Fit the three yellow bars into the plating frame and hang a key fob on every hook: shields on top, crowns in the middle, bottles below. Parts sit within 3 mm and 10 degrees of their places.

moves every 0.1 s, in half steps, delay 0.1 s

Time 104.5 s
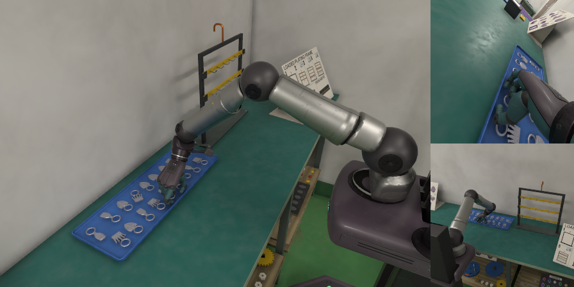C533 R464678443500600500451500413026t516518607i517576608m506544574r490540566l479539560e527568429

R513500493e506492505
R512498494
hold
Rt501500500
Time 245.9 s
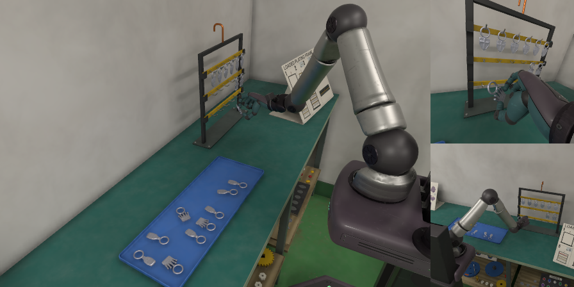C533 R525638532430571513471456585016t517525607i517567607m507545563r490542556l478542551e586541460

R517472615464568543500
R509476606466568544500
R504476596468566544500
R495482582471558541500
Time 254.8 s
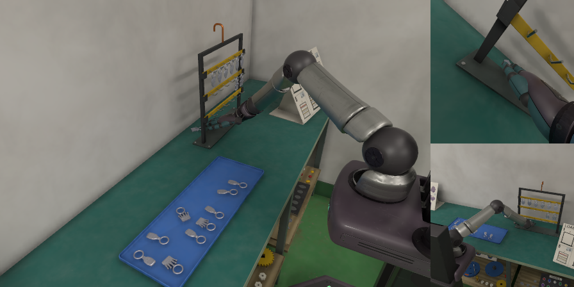C533 R507679548487599509413485546030t555604575i526643597m504654602r482645597l460623585e562574471

R477518513
R483518509497498498500
R491516505
R496512502
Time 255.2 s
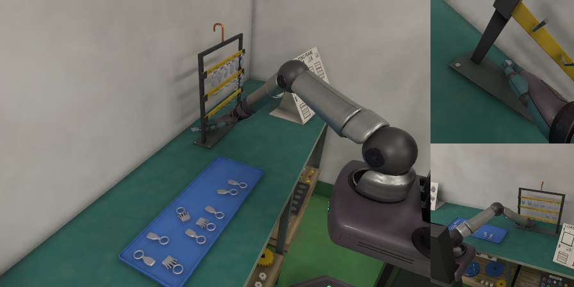C533 R502682550489599506412487545030t555604575i526643597m504654602r482645597l460623585e559581472

R500506500
hold
R501500498
hold
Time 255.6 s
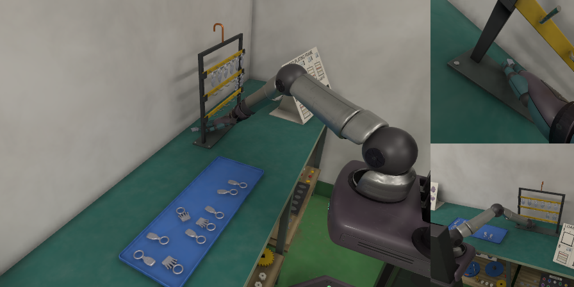C533 R502684551489599506411488545030t555604575i526643597m504654602r482645597l460623585e558584472

hold
R501498496
R498500493
R494498488502498501500
R491498483502496501500
R487498477502494501500
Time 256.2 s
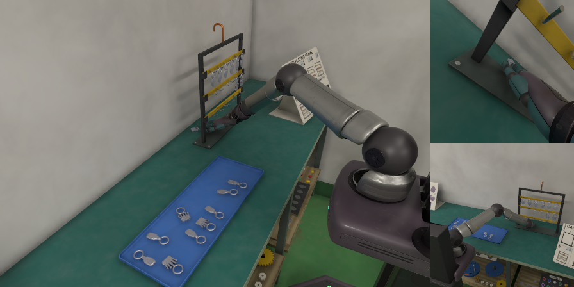C533 R502684550489599506411487545030t555604575i526643597m504654602r482645597l460623585e558583472

R485500473500492500500
R482500474502488501500
R483500477500484503500
R486502482502480504500e510514510
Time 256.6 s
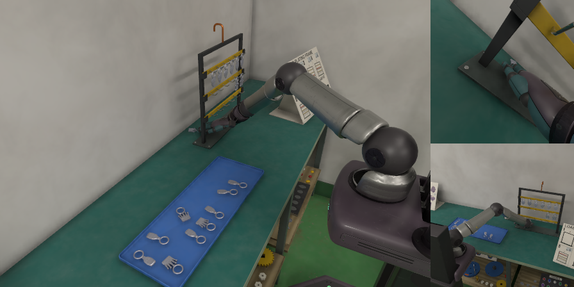C533 R499685546488599506410487541030t555604575i526643597m504654602r482645597l460623585e557582471

R490502487499476504500
R492502494501470506500
R493502499501466506500
R496504505501466506500
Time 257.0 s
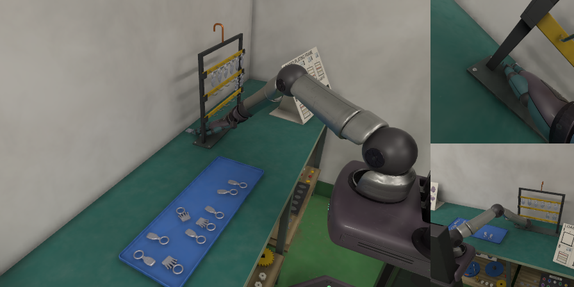C533 R497685544485599505405484529030t555604575i526643597m504654602r482645597l460623585e559585472

R496504505501468506500
R498502503499474504500
R497500500500478503500
hold
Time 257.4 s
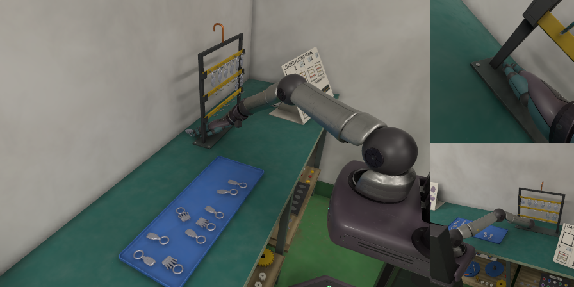C533 R496686545482598502402482511030t555604575i526643597m504654602r482645597l460623585e561594475

R498500499502492501500
R500496500500496503500
R502496501501498506500
R502492501500500510500
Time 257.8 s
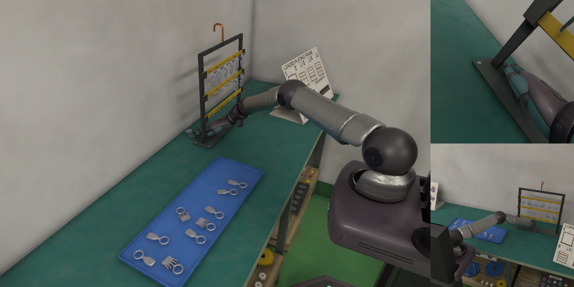C533 R495686545481598501402481505030t555604575i526643597m504654602r482645597l460623585e562598476

R503488502500500513500
R513486500
R526482495501502506500
R547478488500508500500
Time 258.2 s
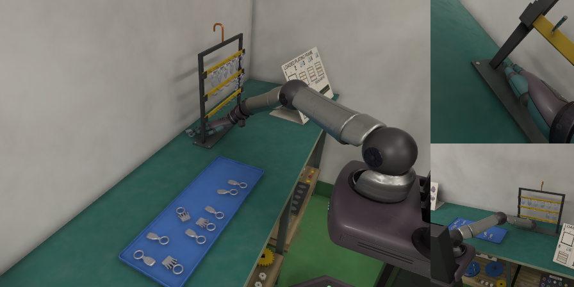C533 R495685546475597501403475504030t555604575i526643597m504654602r482645597l460623585e564598477

R568474481501514496500
R588470472499522492500e532384492
R600468459499530489500e535370481
R601466444497536488500e538368474
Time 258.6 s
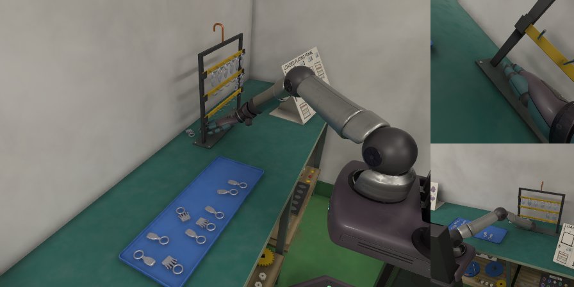C533 R503682544476597503403476509030t555604575i526643597m504654602r482645597l460623585e567584476

R595468432495538486500e537374465
R581474428497534488500
R563480432496528489500
R540488452498518493500
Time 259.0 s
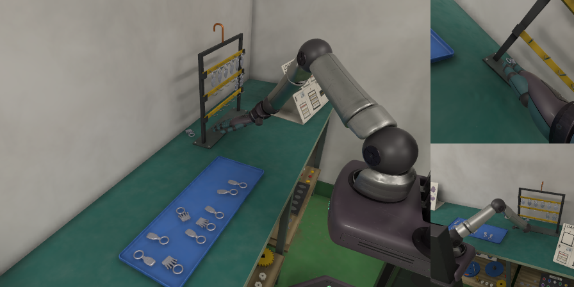C533 R519677536483598505406482529030t555604575i526643597m504654602r482645597l460623585e574563472

R521494473498510496500
hold
hold
hold
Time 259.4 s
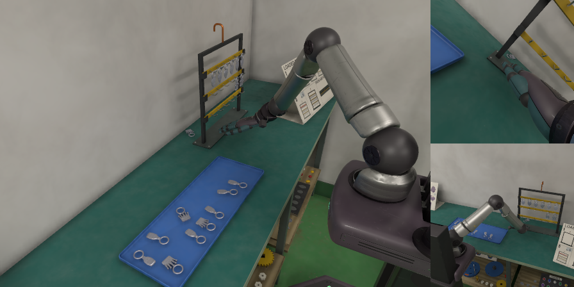C533 R526675529487599506409486539030t555604575i526643597m504654602r482645597l460623585e576557469

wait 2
R502490484501506496500
R504482465500514490500
R499470439501526483500
R493460418500536474500
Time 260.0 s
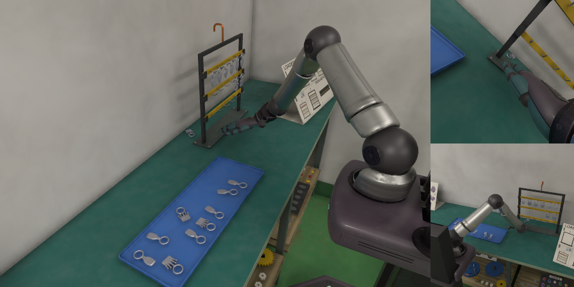C533 R526674527489599506410488541030t555604575i526643597m504654602r482645597l460623585e575555467

R478452404499546469500
R463450398499552466500
R446454400499556466500e459446415
R432460405497556468500e465466435
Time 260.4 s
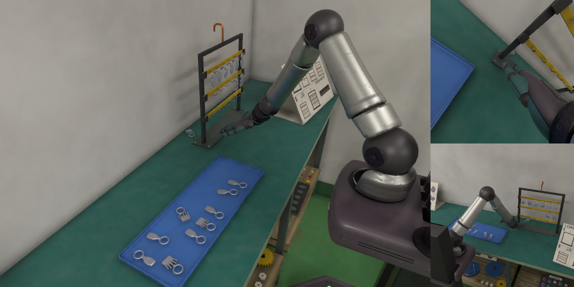C533 R524667514506600506421501561030t555604575i526643597m504654602r482645597l460623585e569542454

R418468413499558472500e458490453
R406474422498558476500e440510463
R391486431499558482500e424532471
R383496439499556489500
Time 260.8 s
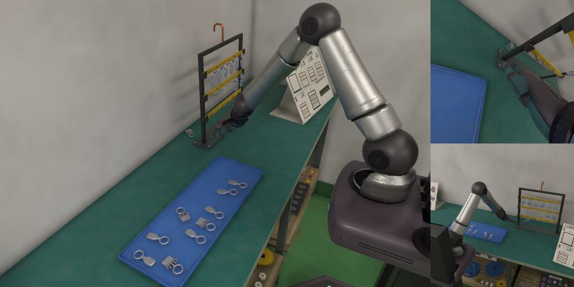C533 R512662499523597500446512583030t555604575i526643597m504654602r482645597l460623585e562538444

R377508453499554494500
R376516467502552501500
R375524484504548508500
R377532498505544514500
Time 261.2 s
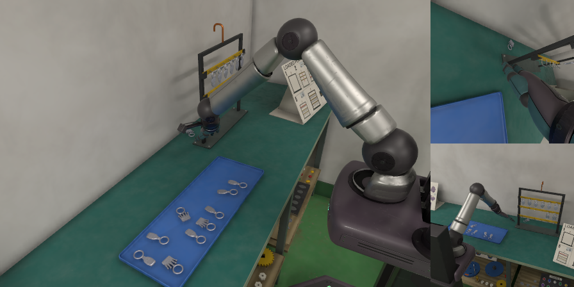C533 R493662491526596492475515596030t555604575i526643597m504654602r482645597l460623585e548547441

R384540519507538521500
R395544535507534523500
R415540548509526525500
R437534555508520522500e472586524
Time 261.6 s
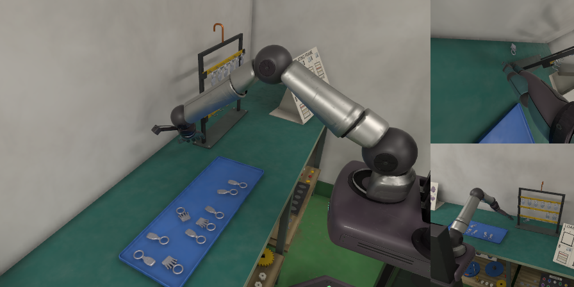C533 R472668492515598490497511599030t555604575i526643597m504654602r482645597l460623585e535563440

R460526552507514518500e486566522
R479518547505510514500
R491508531
R498502516
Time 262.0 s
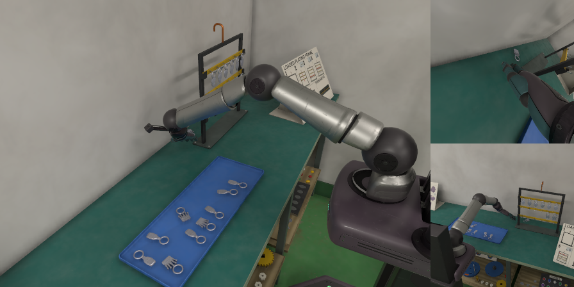C533 R463673501504600492506508600030t555604575i526643597m504654602r482645597l460623585e532575443

hold
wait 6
R504498501
hold
hold
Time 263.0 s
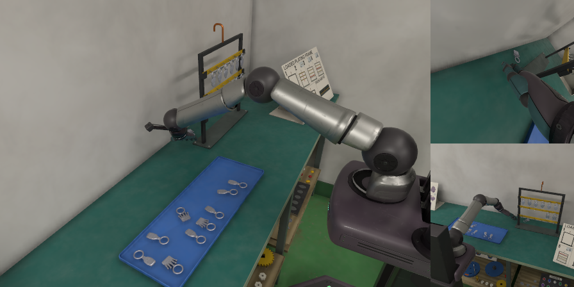C533 R463674503502600493507507600030t555604575i526643597m504654602r482645597l460623585e532576444

hold
hold
R502500514500502500500
R503502532502504501500
R504504556
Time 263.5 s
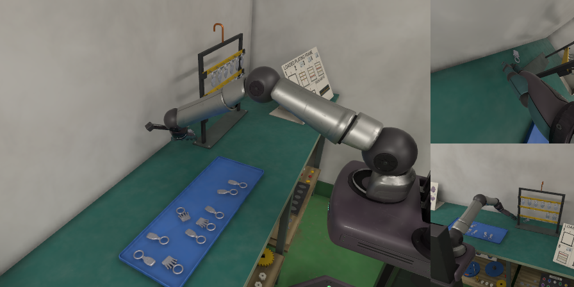C533 R463674503502600493507507600030t555604575i526643597m504654602r482645597l460623585e532576444

R508506572500504503500
R511508577
R512510575
R512512563500500500500
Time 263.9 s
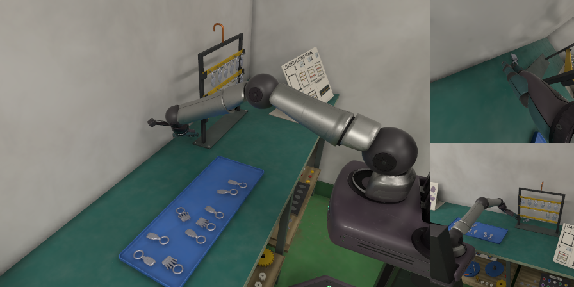C533 R464675514501600493509507599030t555604575i526643597m504654602r482645597l460623585e532584448

R513512548
R511514531
R508514519
R504512511
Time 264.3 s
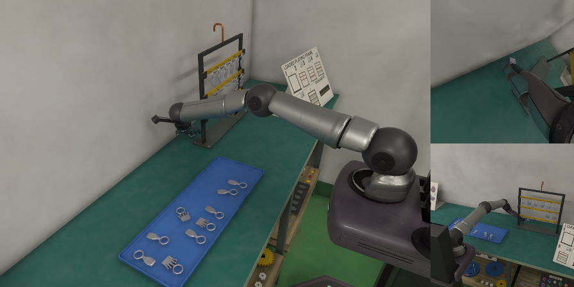C533 R465677523502600493509507599030t555604575i526643597m504654602r482645597l460623585e534592452

R502508504
hold
hold
hold
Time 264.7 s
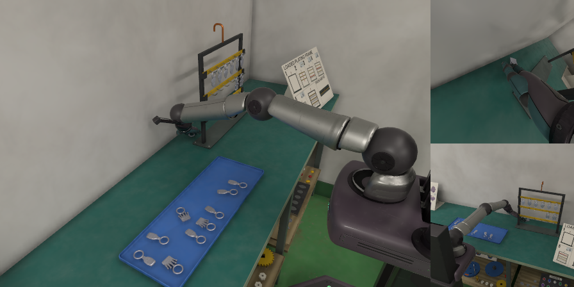C533 R465679524502600493509507599030t555604575i526643597m504654602r482645597l460623585e534595453

R499498494
R497500488
R491498475
R485498463
R481498450
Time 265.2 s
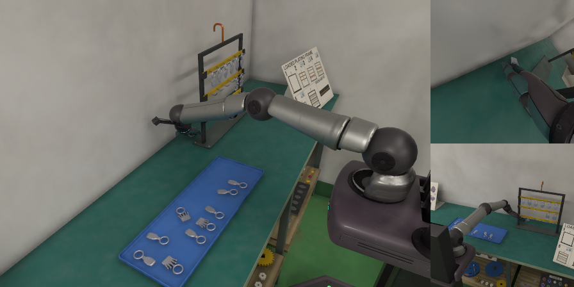C533 R465679523502600493509507599030t555604575i526643597m504654602r482645597l460623585e533594452

R478498437500498500500
R475498428
R477498422500496500500
R482498415500496500500e487460467
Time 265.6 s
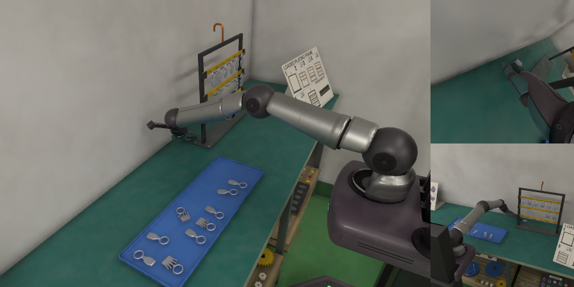C533 R461679514502600493509507599030t555604575i526643597m504654601r482645597l460623585e531590448

R490498411500494500500
R500498406500494500500
R509498401500492500500
R518498398500492500500
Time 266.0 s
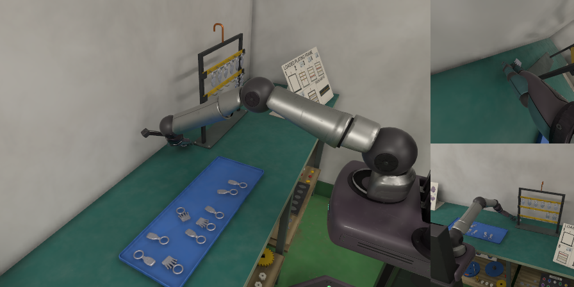C533 R458679500502600493506506600030t555604575i526643597m504654601r482645597l460623585e529582442

R525498396500490500500
R530498396497490500500
R532498400498490499500
R531498408498492499500e503452460
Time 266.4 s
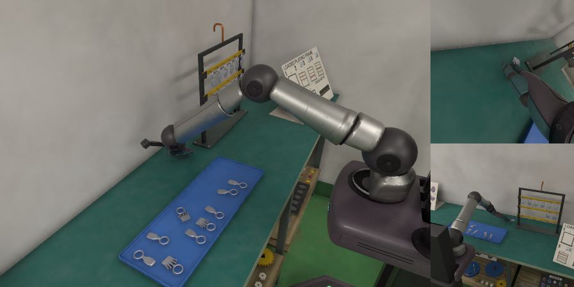C533 R461679485502600494502506600030t555604575i526643597m504654601r482645597l460623585e528570433

R528498418500494500500
R523498434500496500500
R519500449500496500500
R514500465
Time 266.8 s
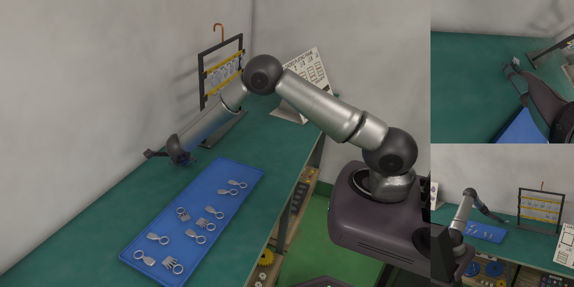C533 R466679469502600494497506600030t555604575i526643597m504654601r482645597l460623585e528563426

R510498477
R506494492
R503486500
R502476501
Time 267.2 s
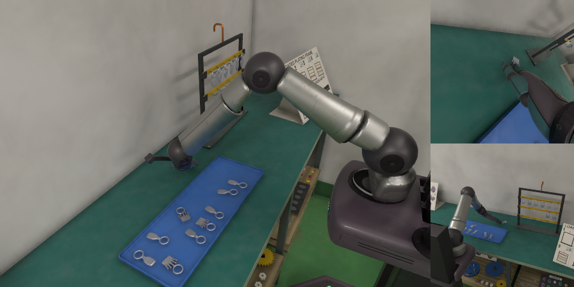C533 R467679464502600494496506600030t555604575i526643597m504654601r482645597l460623585e528561424

R501466498
R503454482
R504444465
R504442445
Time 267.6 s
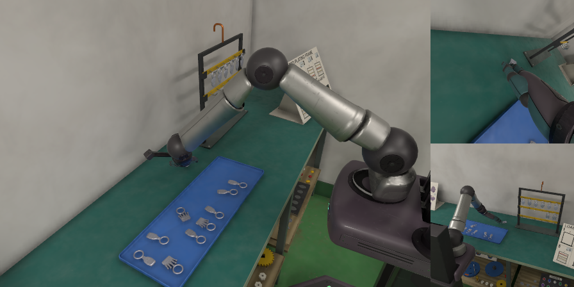C533 R467675464502600494496506600030t555604575i526643597m504654601r482645597l460623585e530558423

R503448437
R506462444e515472481
R503474457e511482489
R504486475e505492496
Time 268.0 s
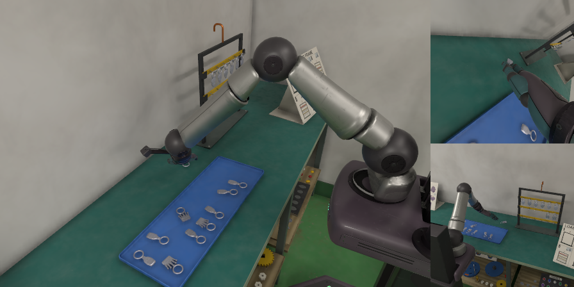C533 R468666454502600494496506600030t555604575i526643597m504654601r482645597l460623585e533551418

Re502496497
hold
hold
hold
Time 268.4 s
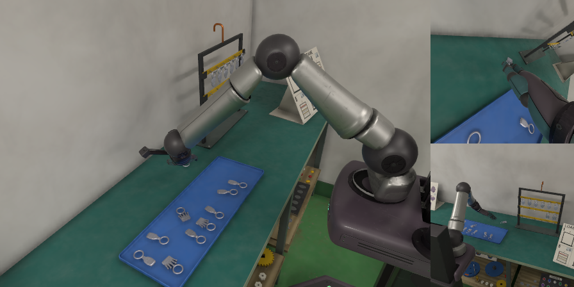C533 R468665451502600494496506600030t555604575i526643597m504654601r482645597l460623585e534549418

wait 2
Rt503499501i499499502m500498502
Rt518482511i496491510m499481515r501491509l500498502
Rt521454529i492479519m499428521r502455523l502478515
Rt501426543i491470521m501399488r506411506l511438514
Rt458412539i493472516m503419459r507410461l517423483
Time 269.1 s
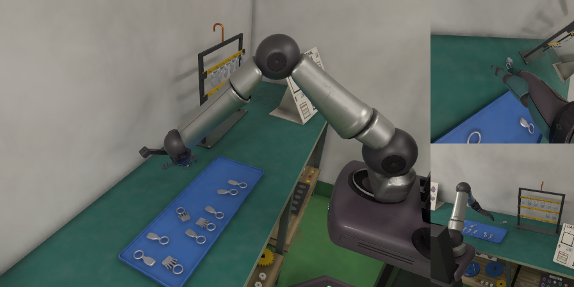C533 R468665451502600494496506600026t576574594i520629612m503603625r484614617l462608597e534549418

Rt445429521m502464457r505446451l514444462
Rt455459504r502486467l511480465
Rt479482497m500498493
Rt491493498m500500495r500500494l502500494
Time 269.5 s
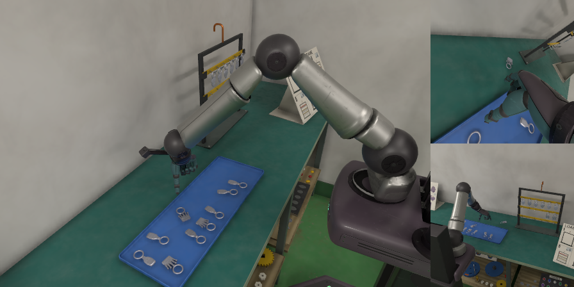C533 R468665451502600494496506600067t521493625i515606623m506543579r490540571l478539565e534549418

R503496502500496500500t496511500i500484501l500500496
R505492506500490497500t498515500i500481498
R509488515502478494500t499513498i500484494l500500499
R515484527507466491500t500509493i501487483
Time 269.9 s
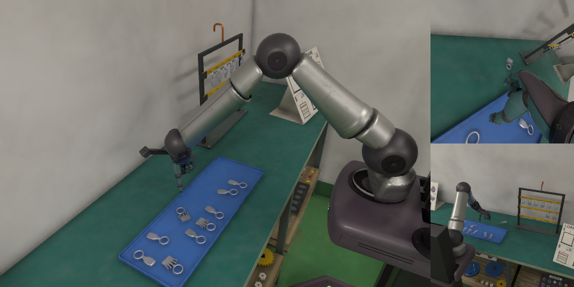C533 R468664452503600494493506600049t516502624i515588623m506544574r490540566l478539560e534549418

R521482542509456489500t500511486i501489486
R526482555510448487500t500510485i501490491
R528482565511442486500t500511489i500497498
R530484569511440486500t500504495i500497500
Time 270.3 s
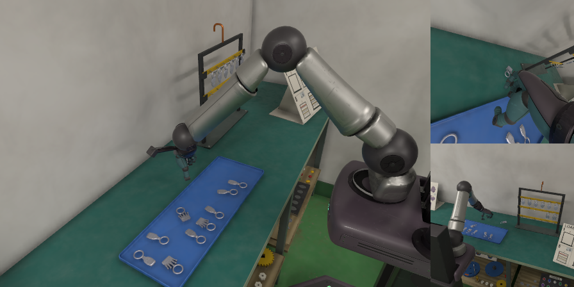C533 R471661459511599500468503595029t516515609i516574608m506544574r490540566l479539560e537546420

R529486570513438487500t500503498
R526488571513438487500
R524492570513438487500t501505499i501495498m500500498r500500498l500501498
R522494570511440489500t501500500i500499499m501500500r500500499l500500499e528494539
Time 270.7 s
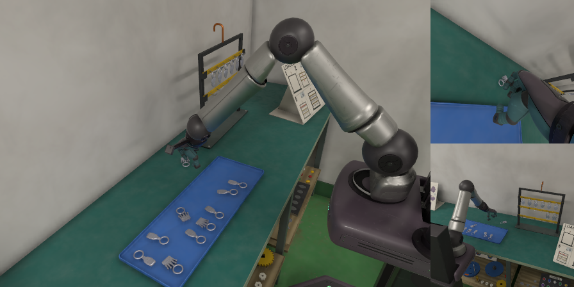C533 R475659471517598512438501578023t516520606i517572608m506544574r490540566l479539560e542542424

R519498568512438491500t500503500i500497499m500500499r500500499l500500499e525498542
R513500565511438493500t500500501i500503501m500500501r500500501l500500501e521502544
R508504562511438493500e517508543
R501508557511438493500t500499500e513514545
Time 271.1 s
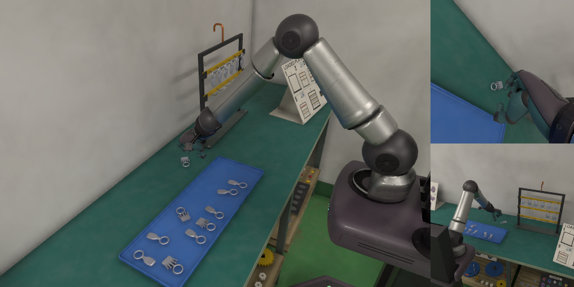C533 R478659482516596524415501552020t516522606i517571607m506544574r490540566l478539559e547542431

R495514552509438495500e514522551
R488520544508440496500e532532583
R483524538508440499500e563548625
R477530530507442501500e593576661
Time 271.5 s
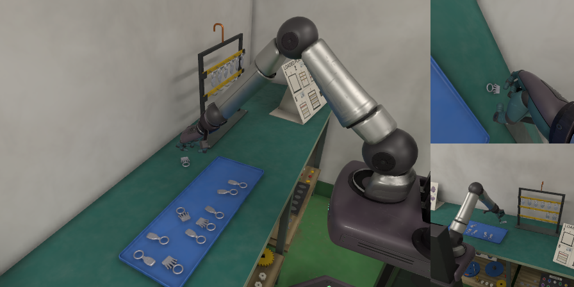C533 R476662490509594534402503520022t516522606i517573607m506544574r490540566l478539560e549545439

R472532526505442504500e608606670
R470532520504448505500e603624651
R473530512504456505500e586626620
R481528505502466504500e563610585
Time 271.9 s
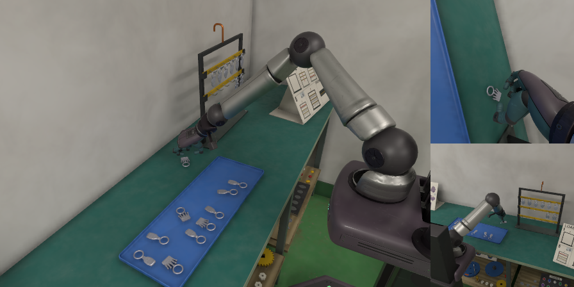C533 R471668494498593538401502488022t516522606i517573607m506544574r490540566l478539560e564559465

R489522501502476504500
R496514499
hold
R500502497499498502500
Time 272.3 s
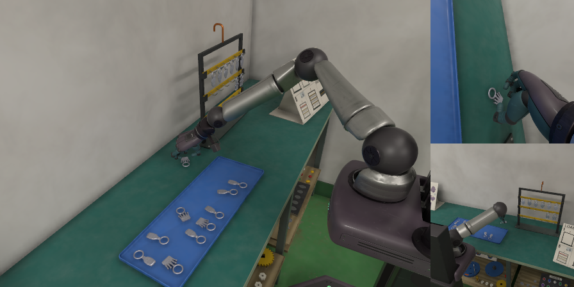C533 R469671495491592538403501475022t516522606i517573607m506544574r490540566l478539560e572573475

hold
hold
hold
hold
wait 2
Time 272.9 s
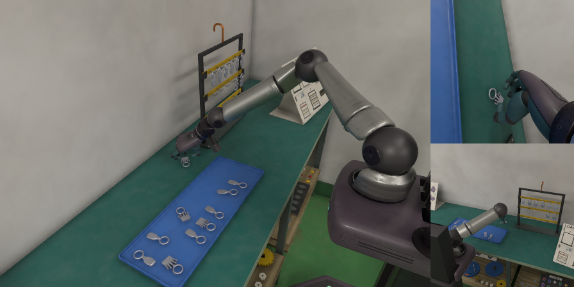C533 R469672495490592537403500475022t516522606i517573607m506544574r490540566l478539560e573574476

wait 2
R498504493500496500500
R495510491500492500500
R495518491500492500500
R498522493
R501526496
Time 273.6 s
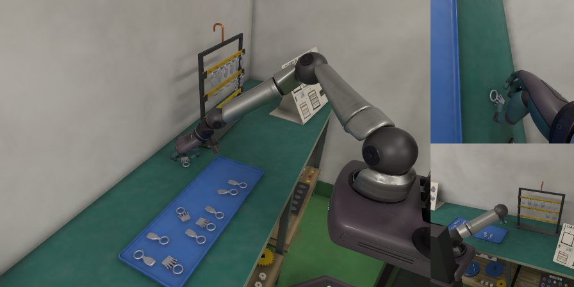C533 R468673494489592537404500472022t516522606i517573607m506544574r490540566l478539560e574577477

R501528496
R501524498
R501518498
R501510498
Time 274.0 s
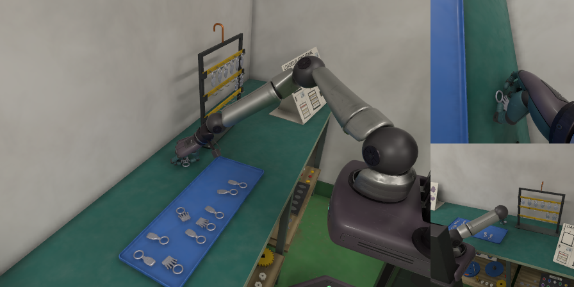C533 R468678493489592537404500471022t516522606i517573607m506544574r490540566l478539560e572580477

hold
R501502498
Rt501505500i500495500
hold
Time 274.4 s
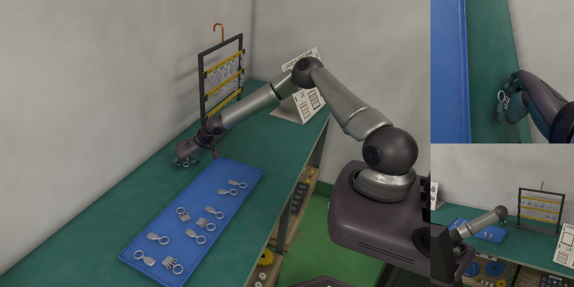C533 R468679493489592537404500471021t516522606i517572607m506544574r490540566l478539560e572580477

hold
R503502500i500496501
Rt500501500i500496501
Rt500502500i501495500
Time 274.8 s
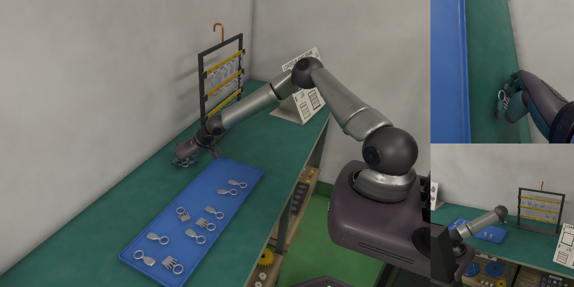C533 R467679493489592537404500471015t517526606i517569607m506544574r490540566l478539560e571580477

Rt500503500i501495500
Rt500500499i500498500
Rt500502498i500496498m500500498r500500498l501500499
Rt500502499m500500497r500500497l501500498
Rt501504499i501495498m500500497l501500497
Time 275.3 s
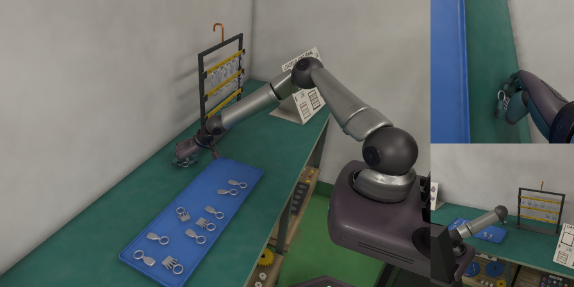C533 R467679493489592537404500471013t517527606i517567607m506544573r490540565l479539559e571580477

Rm500500497r500500497
Rt501504499i501494498m500500497l500500498
Rt500505499i501493498m500500497r500501498l500500498
hold
Rt500506498i501492497m500500497r500501498l500501498
